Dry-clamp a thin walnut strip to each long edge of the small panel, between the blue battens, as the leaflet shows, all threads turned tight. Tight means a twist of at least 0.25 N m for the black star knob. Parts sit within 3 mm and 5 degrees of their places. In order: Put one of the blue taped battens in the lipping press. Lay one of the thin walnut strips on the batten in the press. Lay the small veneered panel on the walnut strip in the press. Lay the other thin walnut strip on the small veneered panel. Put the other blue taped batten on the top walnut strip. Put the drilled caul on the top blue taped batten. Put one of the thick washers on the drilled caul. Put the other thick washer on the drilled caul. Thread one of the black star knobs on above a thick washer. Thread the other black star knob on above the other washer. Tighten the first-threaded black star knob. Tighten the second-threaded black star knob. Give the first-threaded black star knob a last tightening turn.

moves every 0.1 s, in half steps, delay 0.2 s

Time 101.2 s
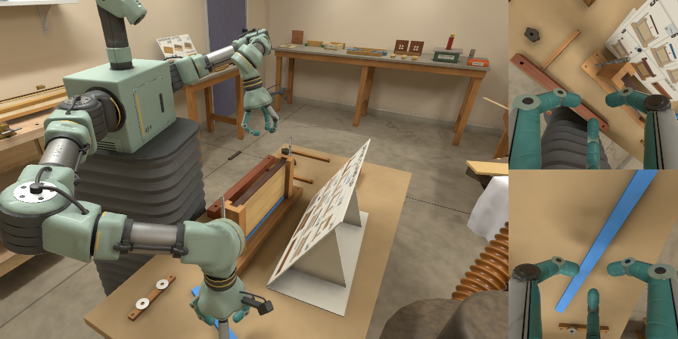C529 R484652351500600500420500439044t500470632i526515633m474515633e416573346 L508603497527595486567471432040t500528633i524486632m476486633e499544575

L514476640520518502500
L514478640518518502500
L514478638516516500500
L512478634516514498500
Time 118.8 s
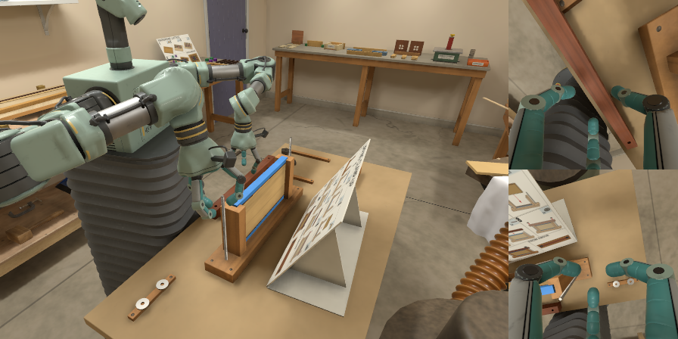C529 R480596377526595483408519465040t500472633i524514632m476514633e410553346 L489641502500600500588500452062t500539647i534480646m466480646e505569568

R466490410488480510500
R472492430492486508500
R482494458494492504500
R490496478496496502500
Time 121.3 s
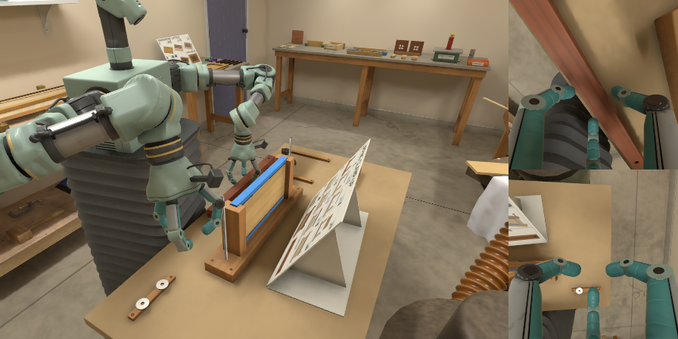C529 R472594355522595478415508448040t500472633i524514632m476514633e395556344 L488653501500600500588500452062t500539647i534480646m466480646e505576567

hold
hold
hold
hold
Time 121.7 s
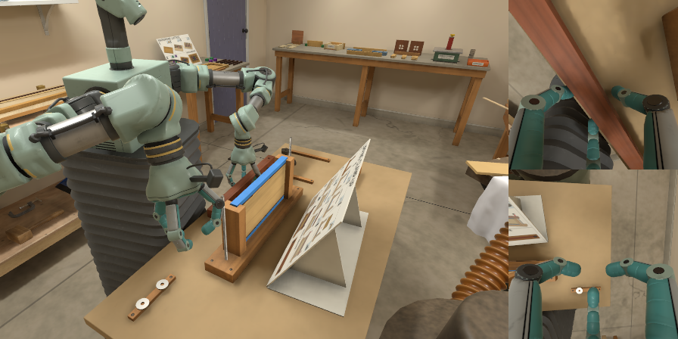C529 R472594355522595478415508448040t500472633i524514632m476514633e395556344 L488656501500600500588500452062t500539647i534480646m466480646e505579567

hold
Lt500490502i493504502m507504502
Lt500492503i493504501
Lt500492503i492505501m507504501
Lt500489500i491506499m509505499
Lt500486499i491506499m510506498
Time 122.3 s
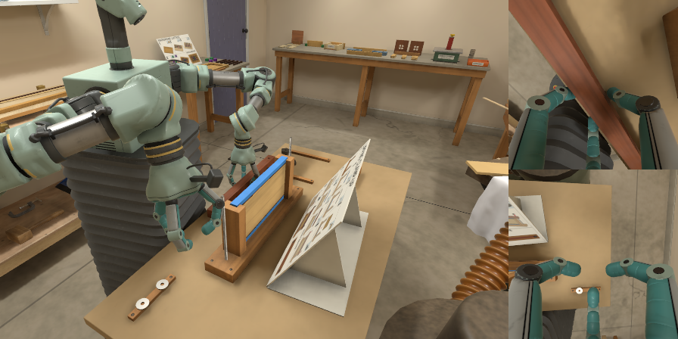C529 R472594355522595478415508448040t500472633i524514632m476514633e395556344 L488656501500600500588500452050t500532649i529483648m471483648e505579567

Lt500485498i490506498m510506498
Lt500484497i491508498m509508498
Lt500482495
Li495509498m506509498
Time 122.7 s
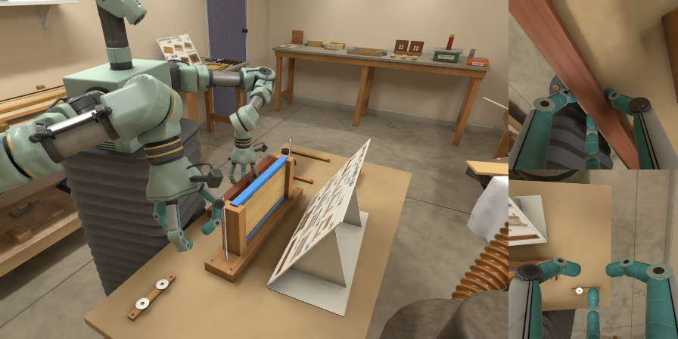C529 R472594355522595478415508448040t500472633i524514632m476514633e395556344 L488656501500600500588500452039t500527651i523484648m477484648e505579567

Lm505509498
Li496509498m504509498
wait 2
L498488502
L498476502
L498464502
L500460502
L500466502
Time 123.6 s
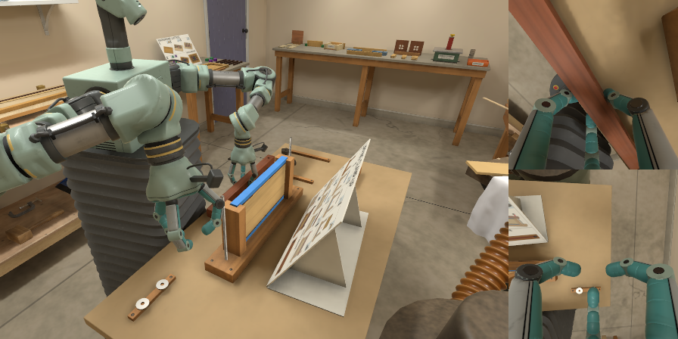C529 R472594355522595478415508448040t500472633i524514632m476514633e395556344 L488656502500600500588500452038t500526651i522484649m478483649e505578567

L498478502
hold
hold
hold
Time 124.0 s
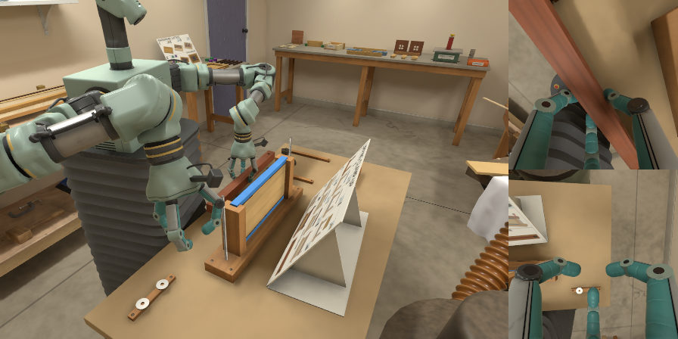C529 R472594355522595478415508448040t500472633i524514632m476514633e395556344 L488650502500600500588500452038t500526651i522484649m478483649e505575568

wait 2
L500468498
L502440492
L506404474
L510386456
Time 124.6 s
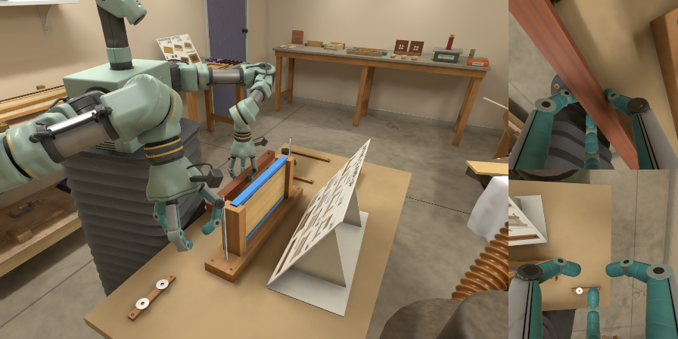C529 R472594355522595478415508448040t500472633i524514632m476514633e395556344 L488650502500600500588500452038t500526651i522484649m478483649e505575568

L514376434e512416438
L518378418500502500500e512418426
L520384406e508418412
L522390400
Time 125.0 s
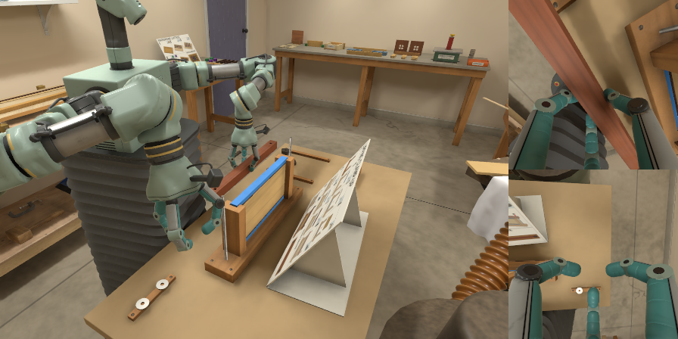C529 R472594355522595478415508448040t500472633i524514632m476514633e395556344 L490634496500600500588500452038t500526651i522483649m478483649e507564563

L524394394
L524396392
L524400388
L526402388
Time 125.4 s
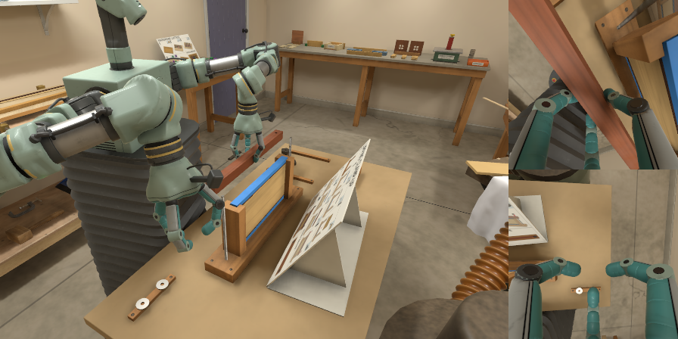C529 R472594355522595478415507448040t500472633i524514632m476514633e395556344 L494616480500600500587500451038t500526651i522483649m478483649e508552549

L526406388498502498500
L526408388
L524422394
L520440406
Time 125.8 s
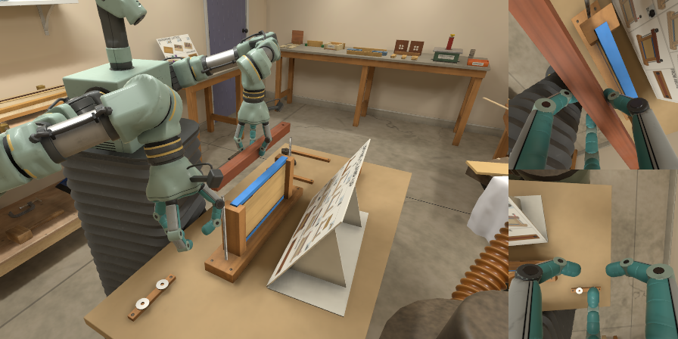C529 R472594355522595478415508448040t500472633i524514632m476514633e395556344 L498601462500600500587500451038t500526651i522483649m478483649e505541532

L514476434
L508504462
L504516486
hold
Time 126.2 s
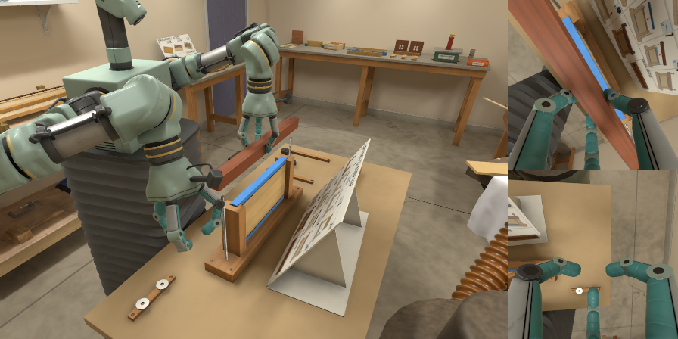C529 R472594355522595478415508448040t500472633i524514632m476514633e395556344 L502592446500600500587500450038t500526651i522483649m478483649e500535517

hold
L496498504500500498500
hold
L496496502
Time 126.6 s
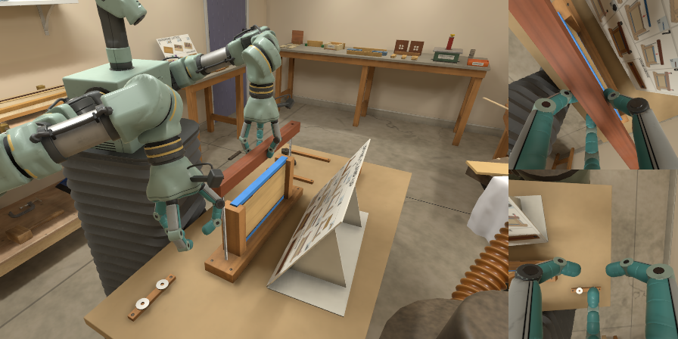C529 R472594355522595478415507448040t500472633i524514632m476514633e395556344 L503594444501600500587499450038t500526651i522483649m478483649e500537515

hold
hold
hold
hold
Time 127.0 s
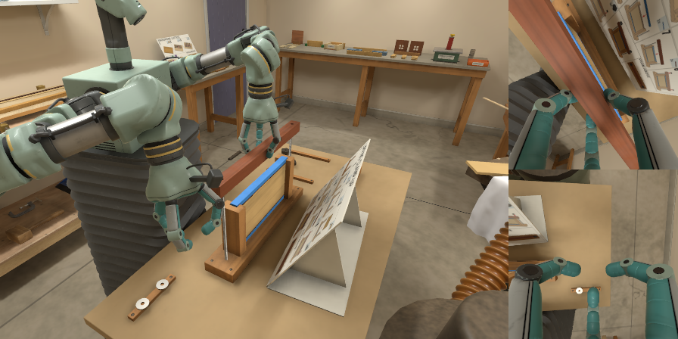C529 R472594355522595478415508448040t500472633i524514632m476514633e395556344 L503594444501600500587499450038t500526651i522483649m478483649e500537515

L498496504
L498496506
hold
hold
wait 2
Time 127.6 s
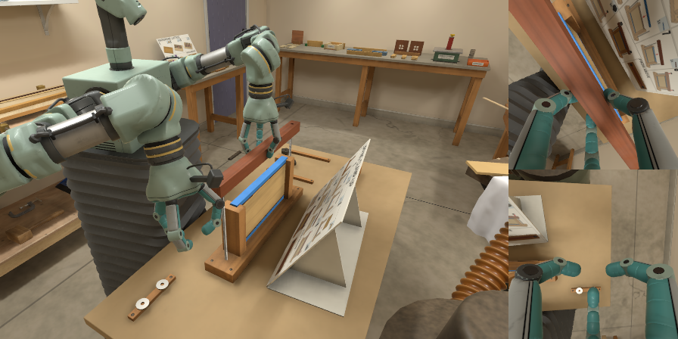C529 R472594355522595478415508448040t500472633i524514632m476514633e395556344 L503594444501600500587499450038t500526651i522483649m478483649e500537515

L498504500
L498512498
L496518498
L496518500
L496516502
L498514504
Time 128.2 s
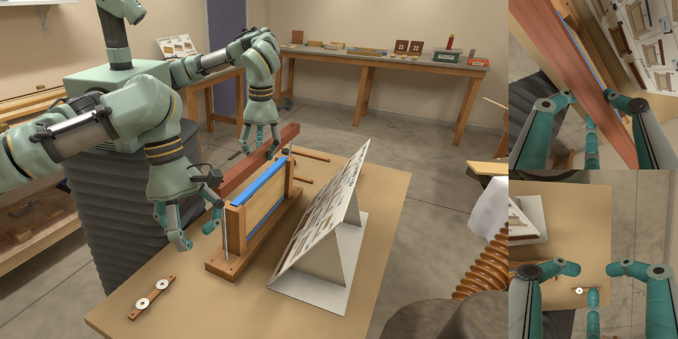C529 R472594355522595478415508448040t500472633i524514632m476514633e395556344 L503596443501600500587499450038t500526651i522483649m478483649e501538514

hold
hold
hold
hold
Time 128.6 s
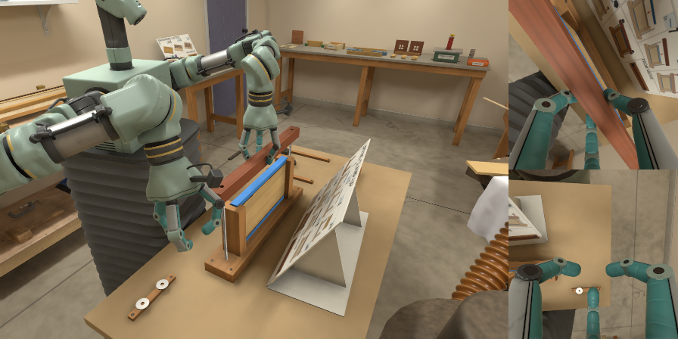C529 R472594355522595478415508448040t500472633i524514632m476514633e395556344 L503599443501600500587499450038t500526651i522483649m478483649e501540514

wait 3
L498508502
L498522502
L498532504
L498536504
L498534504
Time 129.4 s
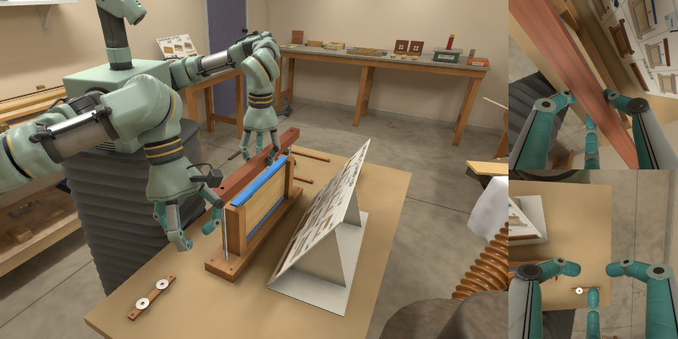C529 R472594355522595478415508448040t500472633i524514632m476514633e395556344 L503600443501600500587499450038t500526651i522483649m478483649e502541514

L498530502
L496526504
L496520504
L498512504
